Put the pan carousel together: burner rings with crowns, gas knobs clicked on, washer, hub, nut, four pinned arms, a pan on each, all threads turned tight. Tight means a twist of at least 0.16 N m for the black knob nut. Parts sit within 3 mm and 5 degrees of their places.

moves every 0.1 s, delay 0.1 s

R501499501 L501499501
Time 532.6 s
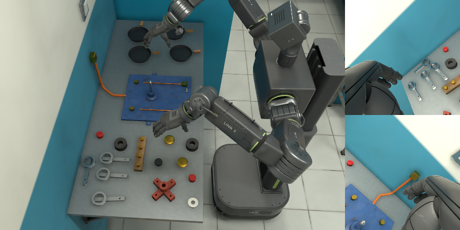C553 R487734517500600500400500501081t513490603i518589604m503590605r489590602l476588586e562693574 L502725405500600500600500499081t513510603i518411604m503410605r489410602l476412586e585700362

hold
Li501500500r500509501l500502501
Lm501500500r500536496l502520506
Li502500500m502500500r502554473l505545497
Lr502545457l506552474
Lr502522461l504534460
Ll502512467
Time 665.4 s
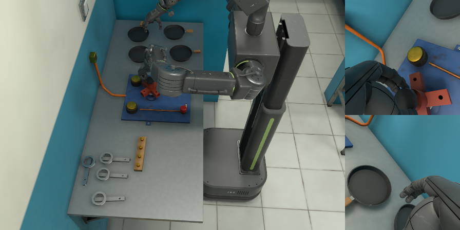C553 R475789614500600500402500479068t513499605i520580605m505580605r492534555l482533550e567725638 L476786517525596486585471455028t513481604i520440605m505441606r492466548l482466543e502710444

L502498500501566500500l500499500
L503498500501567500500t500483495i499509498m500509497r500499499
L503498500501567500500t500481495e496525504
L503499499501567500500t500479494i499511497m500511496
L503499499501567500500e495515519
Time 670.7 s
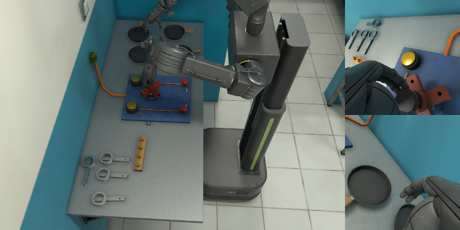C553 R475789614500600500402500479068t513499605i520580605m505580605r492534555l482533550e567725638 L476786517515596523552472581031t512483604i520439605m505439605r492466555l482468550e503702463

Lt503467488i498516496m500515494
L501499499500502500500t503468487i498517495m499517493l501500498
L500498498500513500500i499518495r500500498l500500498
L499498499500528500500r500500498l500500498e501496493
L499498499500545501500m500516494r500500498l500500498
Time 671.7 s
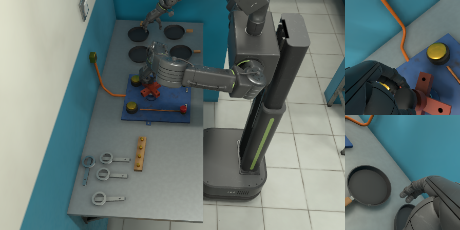C553 R475789613500600500402500479068t513499605i520580605m505580605r492534555l482533550e567725638 L476787517529596500596471502026t512480604i521441605m505442605r492466549l482467544e502705451

L501497501500567501500t504471489i497515496r500499499
L501498501501566501500t504472490m500513495e500514483
L502497501501566501500t503473490r500499499l500499499
L502498501502566501500i498515496
L503498501502567500500t503474491r500499499
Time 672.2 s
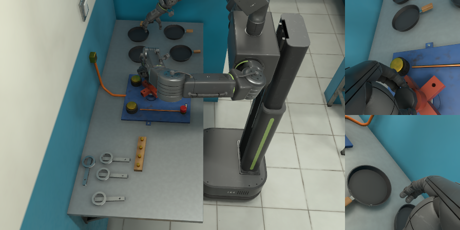C553 R475789613500600500402500479068t513499605i520580605m505580605r492534555l482533550e567725638 L476787517515596475551471419026t513479604i520440605m505441605r492465548l482465543e502712441

L503498501501567500500
L503498500501567500500e496523510
L504498500501567500500e496515517
L504498499501567500500e496509522
L504498498501567499500e496495530
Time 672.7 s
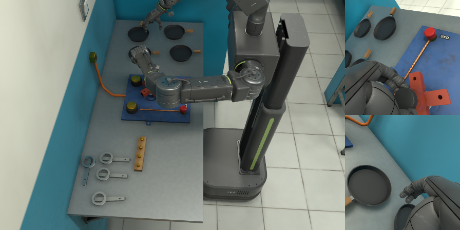C553 R475789614500600500402500479068t513499605i520580605m505580605r492534555l482533550e568725638 L475787517487596474457471414026t513480604i520440605m505442605r492465547l482465542e500722443

L504498498501567499500e498481535
L504497497500566499500t501473490r500499500e500474538
L504497497500558500500t498472490e502477533
L503497497500547500500t496470488i499516495e502484527
L503496497500530499500t494470488i499517495m500512494
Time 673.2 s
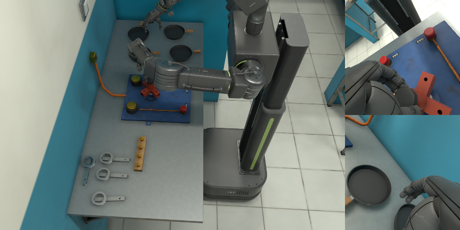C553 R475789614500600500402500479068t513499605i520580605m505580605r492534555l482533550e568725638 L475787517472596496405472486024t520479604i519441605m505444605r492464547l482465542e500716457

Lt492471488
Lt489473489i498516495
Lt488475490i498515496m501510495
Lt487476491i499514496
Lt494483495i500511498m501507497
Lt496494499i500504499m500503499
Lt501500500i500499500m500499500
Lt500501500
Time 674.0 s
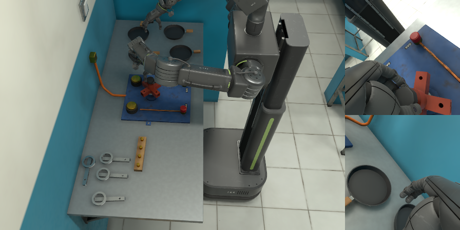C553 R475789614500600500402500479068t513499605i520580605m505580605r492534555l482533550e568725638 L475787517472596501404472504024t521478604i520440605m504443605r492464547l482465542e500714460

Lt500501500i500498500m500498500
Lt499501499i500498500m500499499
Lt498505500i500495500m500495499r500501501l500500501
Lt494512500i500489500m501488499r500500503
Lt491518500i500485500m502481498r500502505l500501503
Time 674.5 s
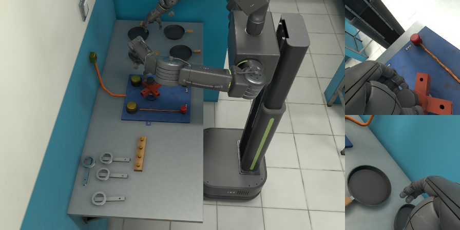C553 R475789614500600500402500479068t513499605i520580605m505580605r492534555l482533550e568725638 L476786517473596501404473505032t522483604i520436605m504439606r492464547l482465543e500714460

Lt493518500i500482500m501481499r500501503l501502505
Lt496512500i500489500m501489500r500502504l500501504
Li500497499l500500502
Lr500501503l500500501
Ll500500501
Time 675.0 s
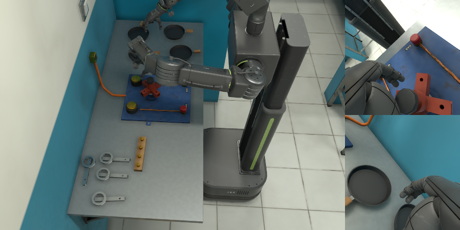C553 R475789614500600500402500479068t513499605i520580605m505580605r492534555l482533550e567725638 L476786517473596501404473505073t513503604i520417606m505418605r492466553l482466548e500714460

L501498498r500500502
L499486496500497500500l500500501
L497474491500492500500l501501502e503483494
L492473482500483499500e504482485
L487480472501475498500e503487477
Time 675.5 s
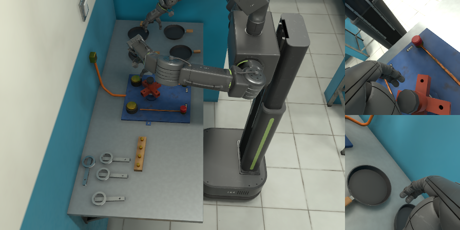C553 R475789614500600500402500479068t513499605i520580605m505580605r492534555l482533550e567725638 L475782516473596500404473501072t513504604i520419605m505418605r492467555l482467549e500711459

L483491465501468497500e502497471
L480500461501465496500e502503469
L479507460501464496500e502508469
L480510460502464497500e503508468
L480512460502464498500
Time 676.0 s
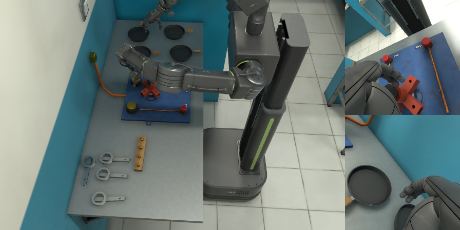C553 R475789613500600500402500479068t513499605i520580605m505580605r492534555l482533550e567725638 L468779501480597490413477457072t513504604i520419605m505418605r492467555l482467550e502709446

L480513460502464498500
L480513460502464498500
L480513460503464498500e508518467
L480513460503464499500e510523465
L480513459503464499500e511520468
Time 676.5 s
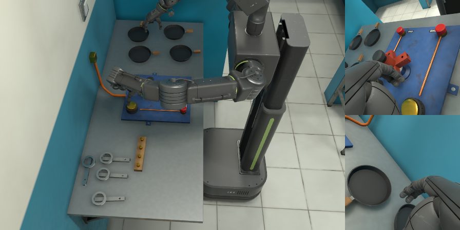C553 R475789614500600500402500479068t513499605i520580605m505580605r492534555l482533550e568725638 L458785484491598485449482416072t513504604i520419605m505418605r492467555l482467550e505714431

L480513459503464500500e512516471
L480512459504464500500e513517472
L480512459504464501500e512515475
L481513459504464501500e511510479
L481513460503464501500
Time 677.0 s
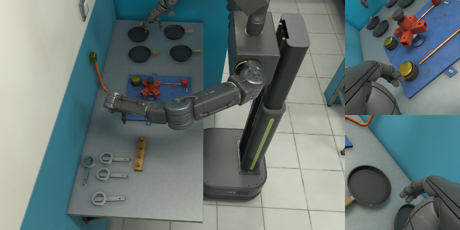C553 R475789613500600500402500479068t513499605i520580605m505580605r492534555l482533550e568725638 L449791466501599488502488401072t513504604i520419605m505418605r492467555l482467550e510722417

L481513460503464502500
L480513460503464502500
L480513460503464503500
L481513459503464503500
L481513460502464503500
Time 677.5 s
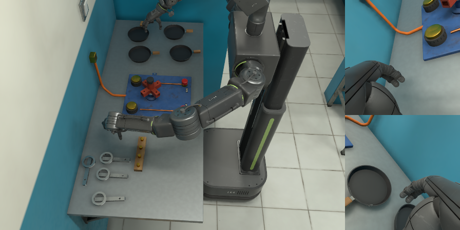C553 R475789613500600500402500479068t513499605i520580605m505580605r492534555l482533550e568725638 L440797448504600494555493417072t513504604i520419605m505418605r492467555l482467550e515724410

L481512460502464503500e504507494
L481512462501465504500e501507497
L484511467501470504500e500507500
Re499502501 L487508474501476503500e499506501
L493504484500485502500
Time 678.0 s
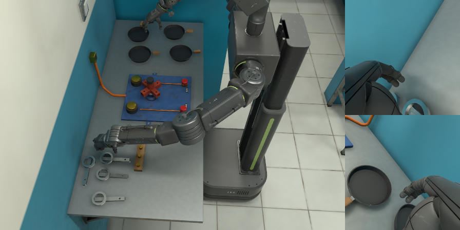C553 R475789613500600500402500479068t513499605i520580605m505580605r492534555l482533550e568725638 L431803431501600499590499457072t513504604i520419605m505418605r492467555l482467550e517727407

hold
hold
hold
L501500500500500500500
hold
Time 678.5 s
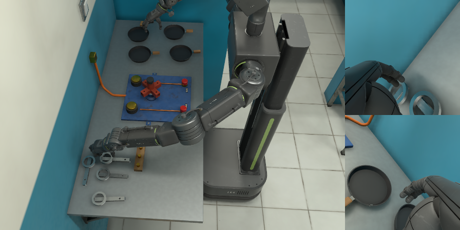C553 R475789613500600500402500479068t513499605i520580605m505580605r492534555l482533550e568726638 L429804427500600500595500470072t513504604i520419605m505418605r492467555l482467550e517727408

hold
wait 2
L502499501
hold
L502499501
hold
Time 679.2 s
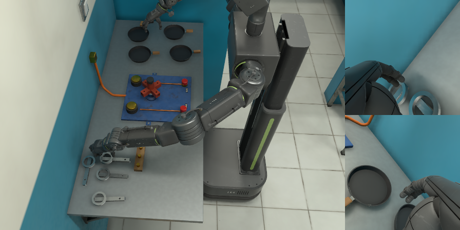C553 R475789613500600500402500479068t513499605i520580605m505580605r492534555l482533550e568726638 L429804427500600500595500470072t513504604i520419605m505418605r492467555l482467550e517727408

hold
hold
L502508500
L502516501
L503523501500501500500
L502523501
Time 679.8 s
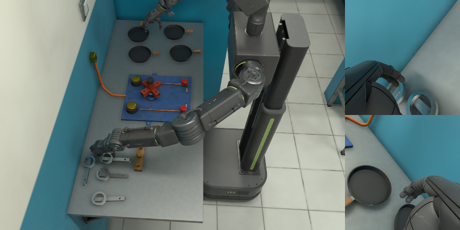C553 R475789613500600500402500479068t513499605i520580605m505580605r492534555l482533550e568726638 L430807427500600500595500470072t513504604i520419605m505418605r492467555l482467550e517729408

L502521500
L502517500
L502510500
hold
L501500500
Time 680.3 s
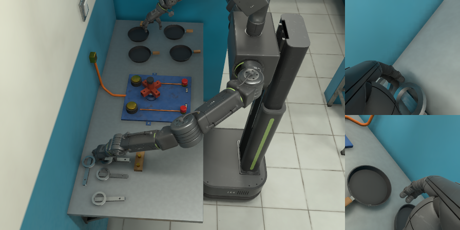C553 R475789613500600500402500479068t513499605i520580605m505580605r492534555l482533550e568726638 L430816427500600500595500469072t513504604i520419605m505418605r492467555l482467550e516735410

hold
Lt499499500
Lt500496500i500505500m500503500
Lt500490500i500510500m500509500
Lt500487500i500514500m500512500
Lt500487500i500507500m500512500
Lt501496500i500503500m500501500
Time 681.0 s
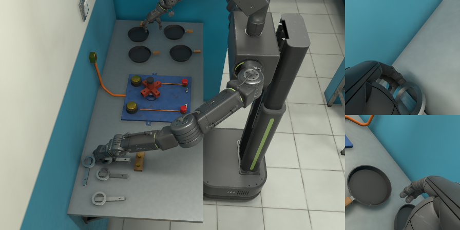C553 R475789613500600500402500479068t513499605i520580605m505580605r492534555l482533550e568726638 L430816427500600500595500469055t512495604i520428605m505427605r492467555l482467550e516735410

Lt501487500i499507500m500503499r500499498l500500498
Lt502476498i499512500m500507499r500500497
Lt502473496i499514499m500511498
L501497500t502472495i499517498m500513498r500500498l501500498
L502487503501499500500i499518498r500500498
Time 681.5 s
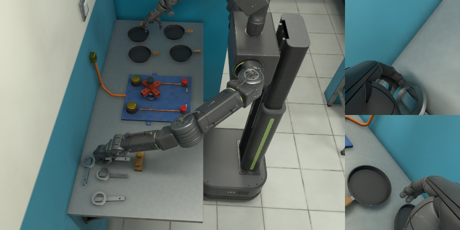C553 R475789613500600500402500479068t513499605i520580605m505580605r492534555l482533550e568726638 L430816428500600500595500469051t512492605i520429605m506428605r492466553l482467548e516735410

L504475507501498500500r500500498l501500498
L512469521500494499500r500500498l500500498e503469494
L520470535500489499500e504466495
L526472547501486499500i498516498r500500498l500500498e505477494
L527473552502484499500e506493493
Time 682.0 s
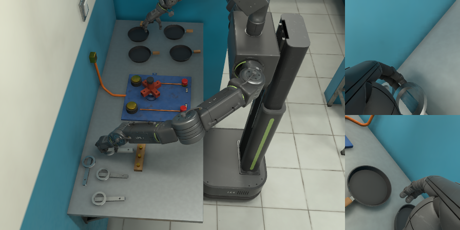C553 R475789613500600500402500479068t513499605i520580605m505580605r492534555l482533550e568725638 L434806436501600500597499477050t512492605i520430605m506429605r492466550l482467546e517726408

L527473553502483500500e503502496
L527472554501483500500r499499498l500499499e498500502
L528472554501483500500e491493511
L529472554502483500500e485490519
L529473555502483500500e482490524
